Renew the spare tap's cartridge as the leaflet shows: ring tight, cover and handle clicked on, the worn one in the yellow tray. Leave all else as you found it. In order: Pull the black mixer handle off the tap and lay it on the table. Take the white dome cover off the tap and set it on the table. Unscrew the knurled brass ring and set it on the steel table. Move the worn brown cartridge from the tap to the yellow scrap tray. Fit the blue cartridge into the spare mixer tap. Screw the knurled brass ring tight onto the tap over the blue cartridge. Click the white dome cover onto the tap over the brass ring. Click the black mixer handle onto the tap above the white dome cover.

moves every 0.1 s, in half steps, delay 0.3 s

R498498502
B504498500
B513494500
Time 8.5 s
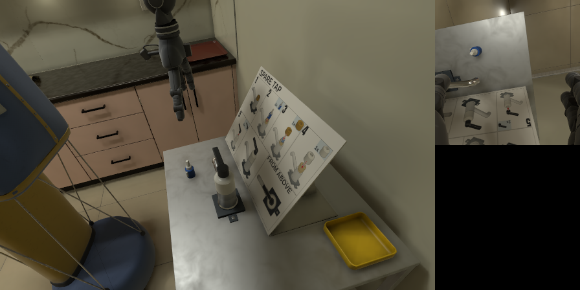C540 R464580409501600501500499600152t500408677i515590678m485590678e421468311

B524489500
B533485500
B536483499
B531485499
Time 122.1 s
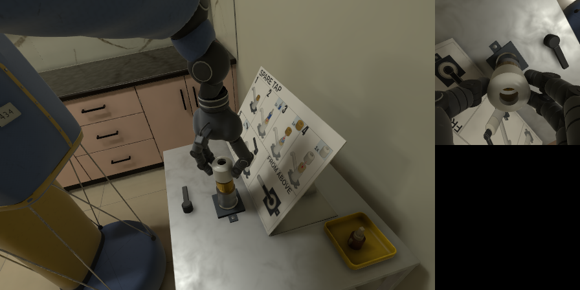C540 R492602353500600500410500544042t500467676i515531678m485531678e432481269

R498508502
R496508502
R496508502
R496512502
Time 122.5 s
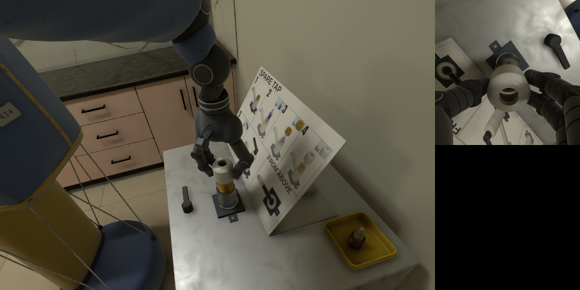C540 R492604353500600500410500544042t500467676i515531678m485531678e433482269

R498512502
R498510502
R498508502
R498508502
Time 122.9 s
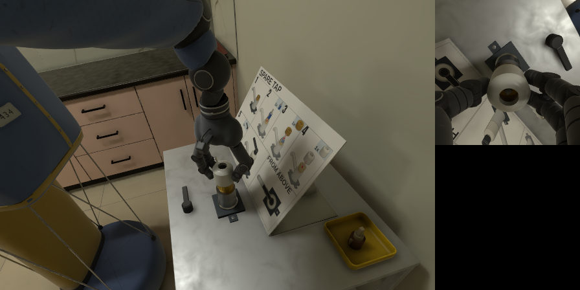C540 R492606353500600500410500544042t500467676i515531678m485531678e433483269

R498508502
R498508502
R498508502
R498508504
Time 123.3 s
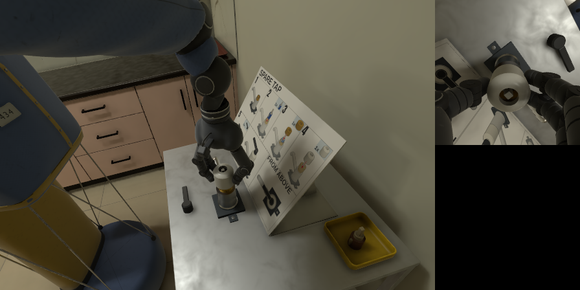C540 R492609353500600500410500544042t500467676i515531678m485531678e434484269

R498508504
R498510502
R498510502e504506502
R498510502
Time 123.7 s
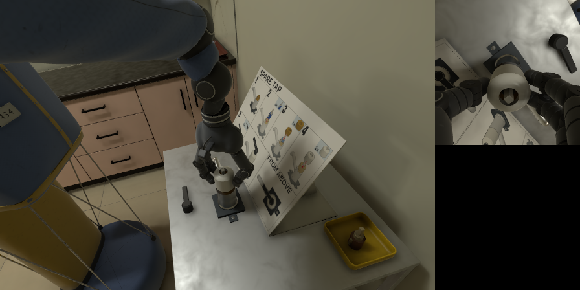C540 R492611353500600500410500545042t500467676i515531678m485531678e435486269

R496508504
R498508504
R498512504
R498516502
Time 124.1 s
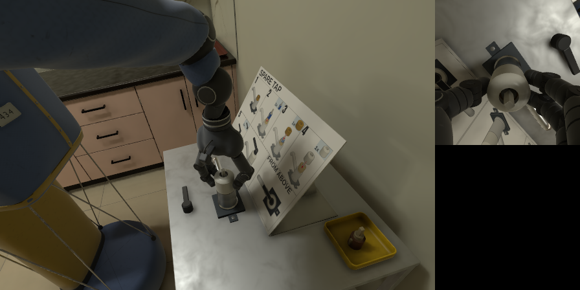C540 R492613353500600500410500545042t500467676i515531678m485531678e436486269

R498520502500498500500
R498522504
R498498502500500500500
hold
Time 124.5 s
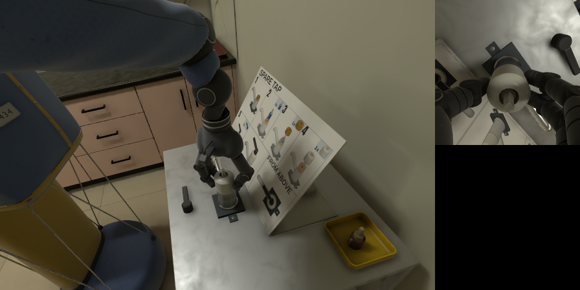C540 R492614353500600500410500544042t500467676i515531678m485531678e436487269

hold
hold
R498500504
hold
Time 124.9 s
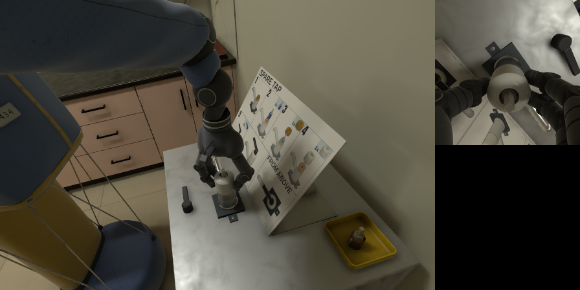C540 R492614353499600500410499544042t500467676i515531678m485531678e436488269

Rt500519494i500484496m500485496
R498498504t500506499i500495499m500495499
Rt500499500i500501500m500501500
R498498504t500498500i500502500m500502500
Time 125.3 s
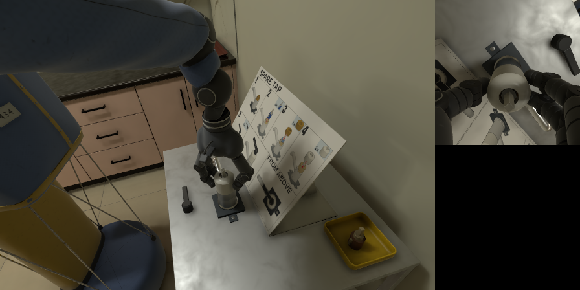C540 R492614353500600500410499544042t500467676i515531678m485531678e436487269

R498492504t500497500i500503500m500503500
R498472504t500497500i500503500m500504500
R498444504498496500500i500503500m500503500
R498416502496486500500t500499500e481450513
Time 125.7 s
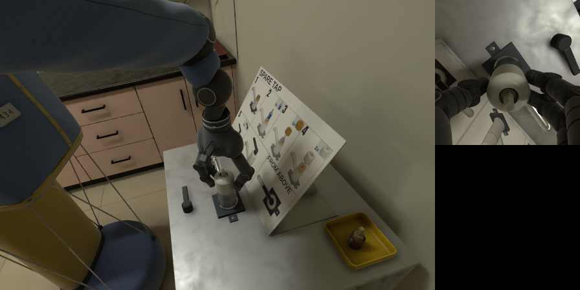C540 R492614353500600500410500544047t500464676i515533678m485533678e436487269

R488406503492474501500i500502500m500502500e475436522
R454432501490468501500e475448512
R420472497488464501500t500499500m500501500e476466500
R401508492488462503500e484482495
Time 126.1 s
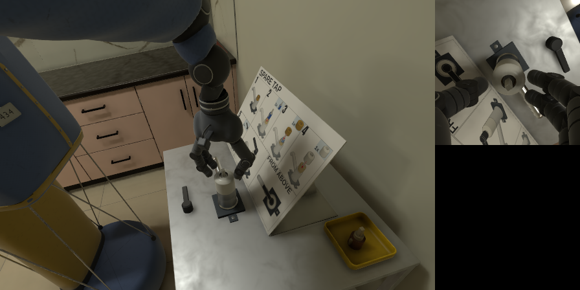C540 R492601353500600499407500538052t500462676i515536678m485536678e433481270

R397534493488462505500e496496498
R410560496488464507500e514512507
R430578501488464507500e531524520
R460588503490466507500e544536531
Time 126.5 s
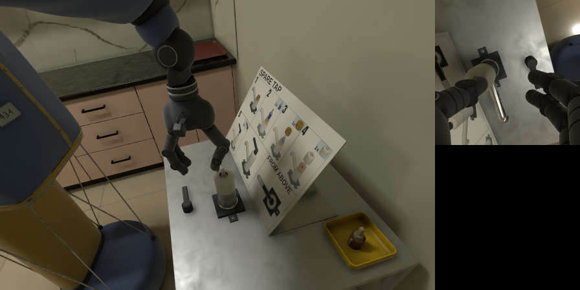C540 R475597352501600491401502512054t500461676i515537678m485537678e427472271

R484588503490470507500e548542535
R494570502494478504500e538540526
R496546502496484502500
R496520500
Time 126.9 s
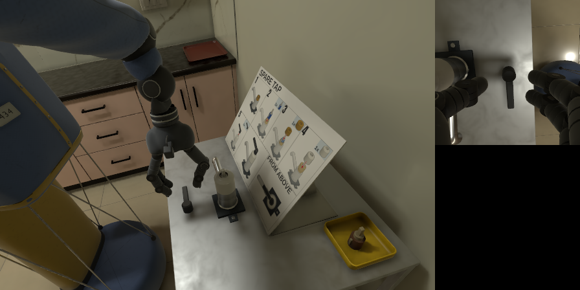C540 R463614351500599483401498486054t500461676i515537678m485537678e433475275

hold
hold
hold
R500516504t500504501i500495500m500495500
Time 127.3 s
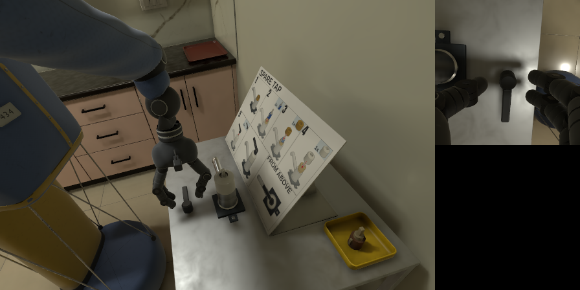C540 R463623351500598480403496477054t500461676i515537678m485537678e439481280

R500532502
R500534502t500504500i500495500m500495500
R498524502t500505500i500495500m500495500
R496520502t500503499i500498499m500498499
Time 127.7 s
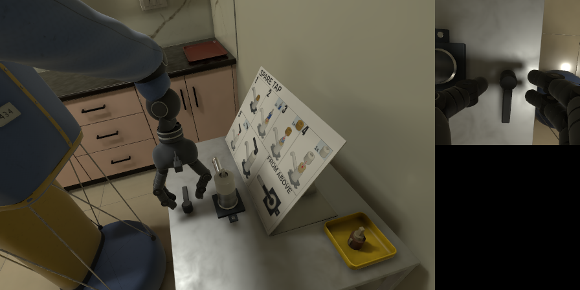C540 R463626351501598480403496477050t500463677i515536678m485536678e439482280

R496516502t500512497i500492498m500492498
R498510502t500503500i500498500m500498500
Rt500509498i500492499m500493499
Rt500497501i500502501m500502501
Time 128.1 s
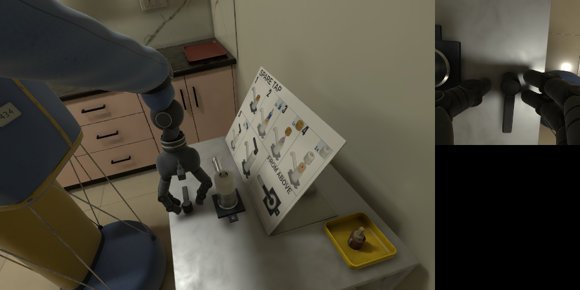C540 R463631351501598480403496477040t500468676i515530678m485530678e442487281

Rt500497501i500502501m500501501
Rt500501502i500498501m500498501
Rt500503501
Rt500504500i500495500m500495500
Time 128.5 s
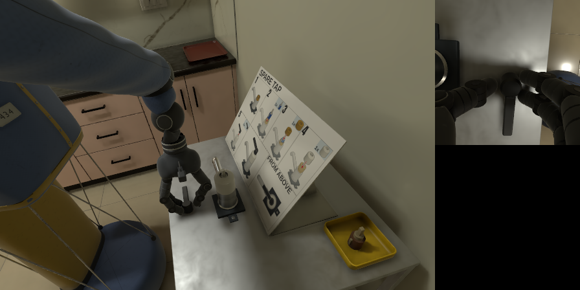C540 R463633351501598480403496477030t500474675i515526677m485526677e443488281

Rt500505500i500495500m500495500
Rt500505500i500495500m500495500
Rt500505500i500495500m500495500
Rt500501500i500499500m500499500
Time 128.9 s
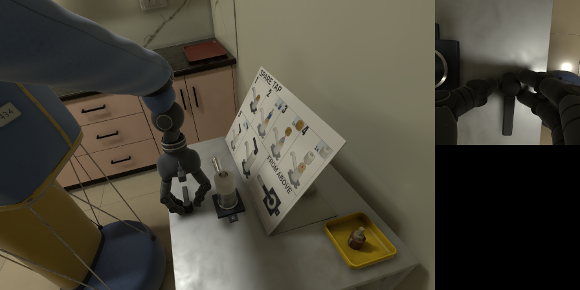C540 R463633351501598480403496477026t500475677i515523678m485524678e443488281

Rt500510496i500492497m500492497
Rt500520491i500485494m500485494
Rt500527487i500479491m500479491
R498494502
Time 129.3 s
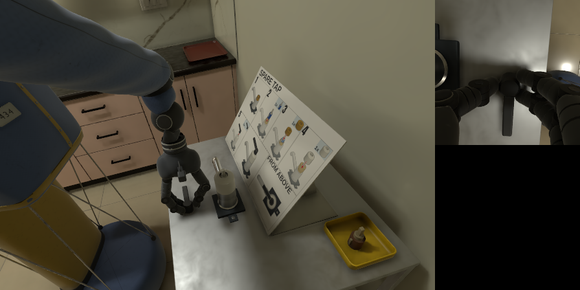C540 R463632351501598480403496477022t500477677i515521679m485522679e443488281

R498478502m500479492e492484501
R498458502
R496432502502500502500
R500412500506500502500
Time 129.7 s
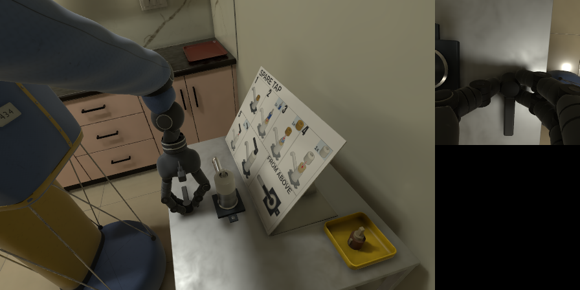C540 R464632351501598480403496477018t500480676i515520678m485521678e443488281

R506402500510500503500e449456455
R516402501510500503500e449458457
R540414505512500503500e462474468
R567430508512500503500e479488479
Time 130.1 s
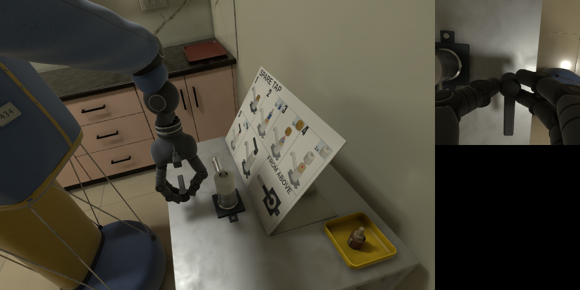C540 R464617351500599484403496476018t500480676i515520678m485521678e437480277

R583442507512500503500e491496493
R585450507510500503500
R577460507510500503500
R567470508508500501500
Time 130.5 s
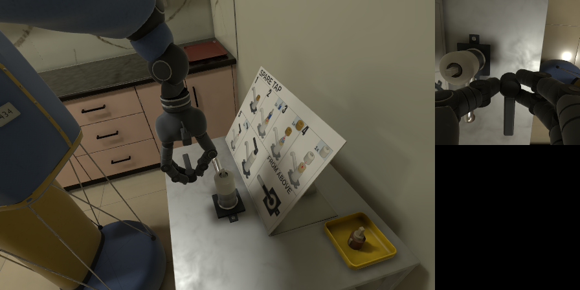C540 R474600352498600492403496476018t500480676i515520678m485521678e428473270

R546492505
R526510504
R510512503
hold
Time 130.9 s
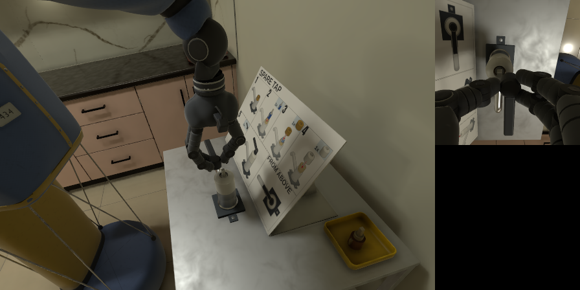C540 R490593353495600499403495475018t500480676i515520678m485521678e429473272

hold
hold
hold
R498498502502504498500
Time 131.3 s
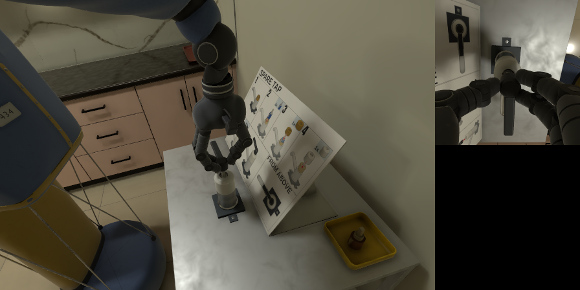C540 R492595353495600499403495476018t500480676i515520678m485521678e431475273

R500502500504508496500
R498504498e497510484
R496508500e500506494
R498508504502500500500
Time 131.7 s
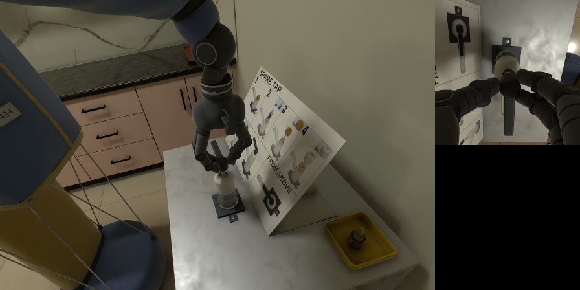C540 R493595353497600500403497477018t500480676i515520678m485521678e431475272

R498510504
R498508502
R498508500
R498508502
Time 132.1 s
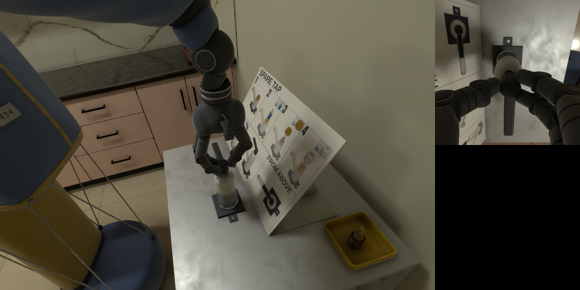C540 R493598353497600502402498479018t500480676i515520678m485521678e430476271

R498508502
R498508502
R498510502
R498510502t500524489i500480492m500478491
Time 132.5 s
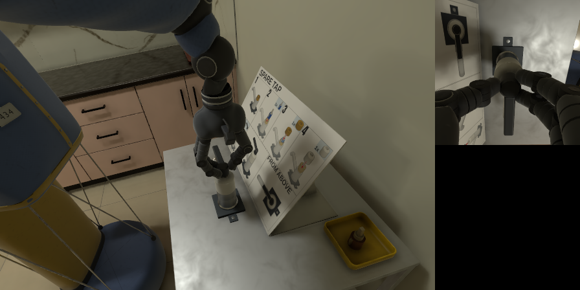C540 R493600353497600502402498479018t500480676i515520678m485521678e431478270

R498514502
R498518502
R498520502t500525489m500480492
R498520502
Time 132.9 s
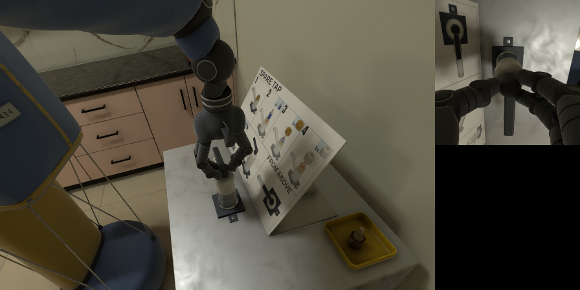C540 R493601353498600502402498479017t500480675i515520677m485521678e431479270

R500498502
R498498502
hold
hold
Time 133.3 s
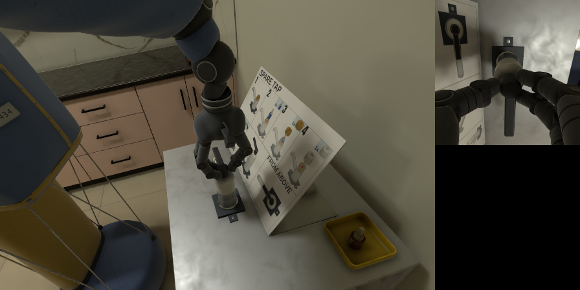C540 R493601353498600502402498479017t500481675i515520677m485521677e432479270

hold
hold
Rt500522490
Rt500511496i500490497m500490497
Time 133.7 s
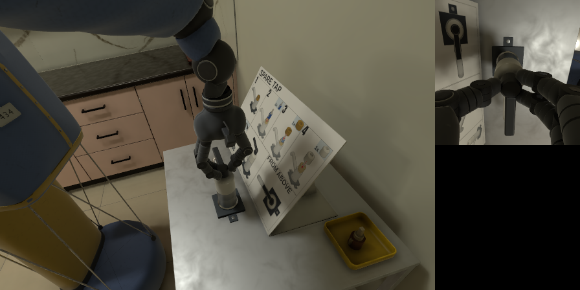C540 R493601353497600502402498479017t500481675i515520678m485522678e432479270

R498498502t500499500i500500501m500500501
Rt500498500i500502500m500502500
Rt500498500i500503500m500503500
Rt500497499i500503499m500503499
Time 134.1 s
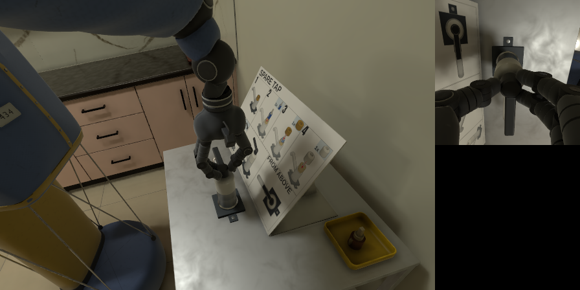C540 R493601353497600502402498479018t500481675i515521678m485522678e432479270

R496494502t500490500i500509499m500508499
R496478502t500485501i500515500m500514500
R496458502i500511500m500510500
R494436500
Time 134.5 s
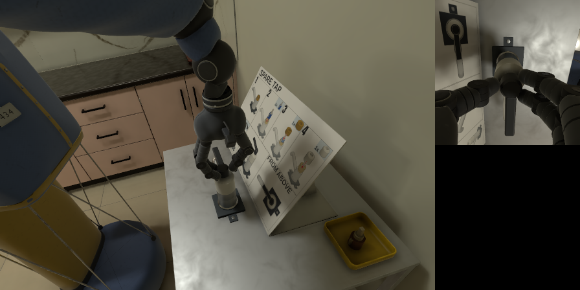C540 R493601353497600502402498479025t500477675i515524678m485526678e432479270

R490422497i500501500m500501500e474462500
R469416488
R449418479498500500500t500499500
R444436476
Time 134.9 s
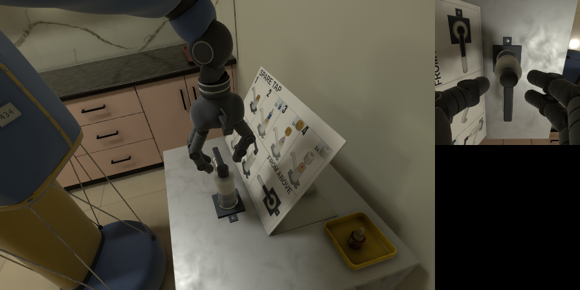C540 R492592353498600502402498479050t500464676i515536678m485536678e429475269

R452456477
R465472484
R475478490
R484488497
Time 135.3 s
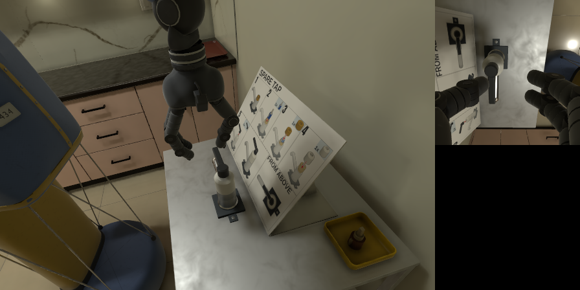C540 R483577348498600502402499479051t500463676i515536678m485536678e419467264

hold
hold
hold
hold
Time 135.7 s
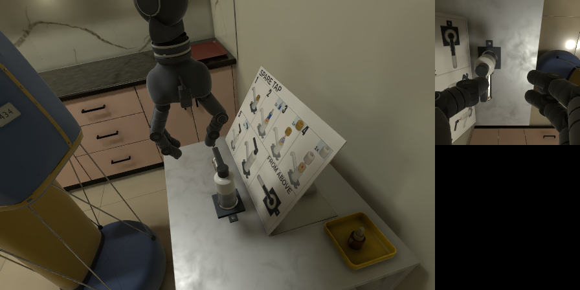C540 R478574346498600501402498479051t500463676i515536678m485536678e414466260

hold
hold
hold
hold
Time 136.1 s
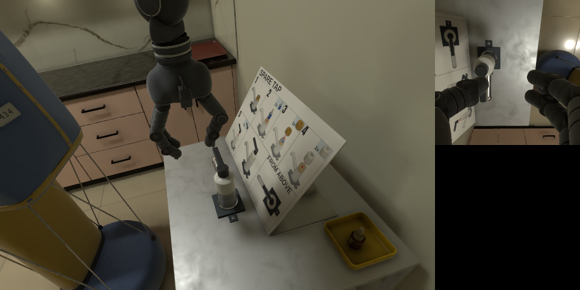C540 R478574346497600501402498479051t500463676i515536678m485536678e414466260

hold
hold
hold
hold
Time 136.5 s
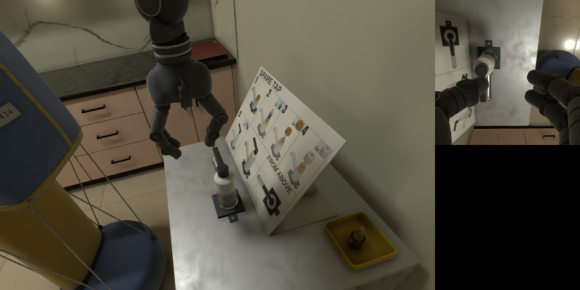C540 R478574346497600501402498479051t500463676i515536678m485536678e414466260

hold
hold
hold
hold
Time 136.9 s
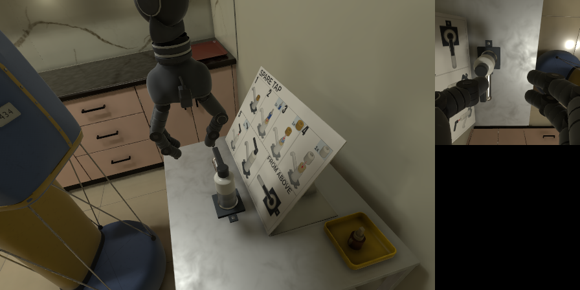C540 R478574346497600501402498479051t500463676i515536678m485536678e414466260

hold
hold
hold
hold
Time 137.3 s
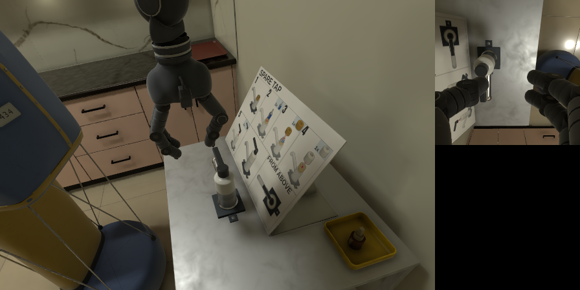C540 R478574346497600501402498479051t500463676i515536678m485536678e414466260

done
